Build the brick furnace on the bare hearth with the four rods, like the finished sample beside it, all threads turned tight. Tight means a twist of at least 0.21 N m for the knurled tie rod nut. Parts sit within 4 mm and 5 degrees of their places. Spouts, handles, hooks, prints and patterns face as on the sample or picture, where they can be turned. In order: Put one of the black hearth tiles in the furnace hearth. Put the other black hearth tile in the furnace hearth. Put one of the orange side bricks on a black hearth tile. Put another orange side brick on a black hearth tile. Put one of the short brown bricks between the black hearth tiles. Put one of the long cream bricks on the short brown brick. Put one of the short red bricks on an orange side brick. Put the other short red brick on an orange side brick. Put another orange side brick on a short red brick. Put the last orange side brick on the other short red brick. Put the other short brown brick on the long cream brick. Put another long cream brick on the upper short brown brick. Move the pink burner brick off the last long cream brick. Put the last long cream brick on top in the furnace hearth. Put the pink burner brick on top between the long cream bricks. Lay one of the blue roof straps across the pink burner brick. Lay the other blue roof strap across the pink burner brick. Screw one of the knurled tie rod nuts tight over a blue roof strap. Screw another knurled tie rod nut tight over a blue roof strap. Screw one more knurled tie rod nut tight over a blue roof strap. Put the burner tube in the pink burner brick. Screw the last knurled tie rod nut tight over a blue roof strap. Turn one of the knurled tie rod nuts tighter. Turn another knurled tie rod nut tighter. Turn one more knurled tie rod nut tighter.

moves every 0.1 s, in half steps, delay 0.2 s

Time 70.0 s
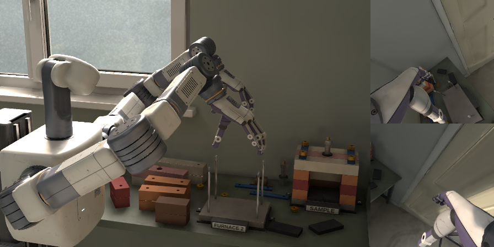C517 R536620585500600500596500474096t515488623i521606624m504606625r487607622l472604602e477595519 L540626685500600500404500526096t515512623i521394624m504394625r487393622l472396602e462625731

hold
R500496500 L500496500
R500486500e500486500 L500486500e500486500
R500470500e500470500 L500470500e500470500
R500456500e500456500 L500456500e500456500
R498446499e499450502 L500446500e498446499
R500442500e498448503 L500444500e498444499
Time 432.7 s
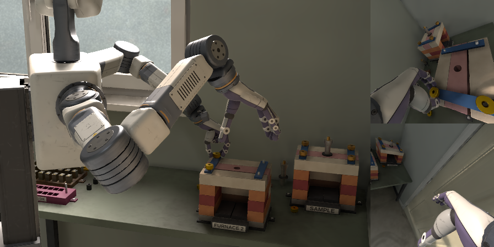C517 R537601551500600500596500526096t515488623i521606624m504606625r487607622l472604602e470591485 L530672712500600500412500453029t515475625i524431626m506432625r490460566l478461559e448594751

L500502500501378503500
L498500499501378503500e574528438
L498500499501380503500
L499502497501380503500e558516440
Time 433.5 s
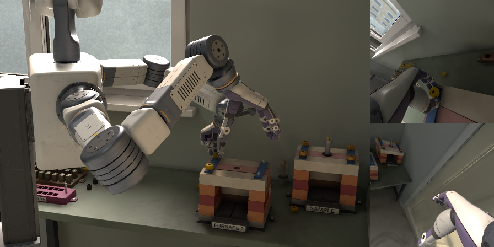C517 R537601551500600500596500526096t515488623i521606624m504606625r487607622l472604602e470591485 L530673712500600500550500413029t515475625i524431626m506432625r490460566l478461559e476602730

hold
hold
L500500500
Lt500494500i500506500m500505500
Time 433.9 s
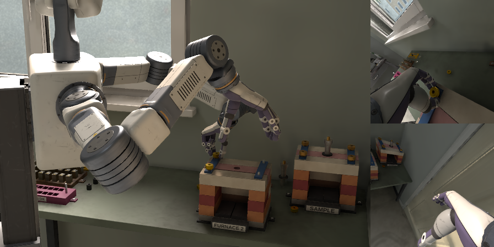C517 R537601551500600500596500526096t515488623i521606624m504606625r487607622l472604602e470591485 L530673712500600500563500422029t515475625i524431626m506432625r490460566l478461559e478599727

hold
L500500500500502500500t500494500i500507500m500505500
L500500500500504500500t500497499i499503499m500501499
L500500500500510500500t501491497i499505498m500504498r500499499l501500499
L500500500500522500500t501484495i498508497m500506497r500500497l501500497
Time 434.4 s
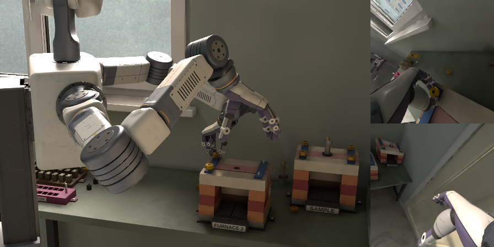C517 R537601551500600500596500526096t515488623i521606624m504606625r487607622l472604602e470591485 L530672712500600500562500422022t515472625i524435626m506435626r490460566l478461559e478599728

L500500500500544500500t501482494i499510497m500508497e487480516
L500500500500574500500r500500497
L499498502500598500500t501483495r500500497l500500498
L501498503500610500500l500500498e451466549
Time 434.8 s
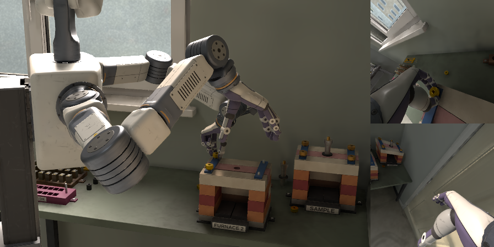C517 R537601551500600500596500526096t515488623i521606624m504606625r487607622l472604602e470591485 L531673712500600500549500413020t516470624i524435626m506436625r490460563l479460557e477598729

L502500501500612500500r500500497l500499498
L502500501500612500500e437470552
L500498500500612500500r500499497l500499498
L500498500498612499500e419480554
